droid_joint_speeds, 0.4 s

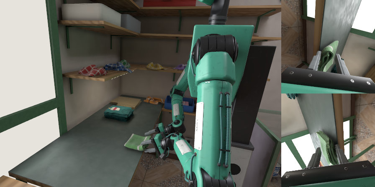R joints 24 28 -106 107 -47 -82 18, 339 -40 834, 87 17 -46, -47 -2 -88, 41. L joints -6 31 -72 108 -61 -62 4, 329 68 835, 87 -14 -47, 47 1 88, 41. Torso joints 824. Base. Camera 141 830 1387, 28 -92 -28, -95 -30 5

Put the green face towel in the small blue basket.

[0.00, 0.00, 0.00, 0.00, 0.00, 0.00, 0.00, 0.63, 0.01, 0.01, 0.02, 0.01, 0.03, 0.00, 0.00, 0.63, 0.000, 0.000, 0.000, 0.000]
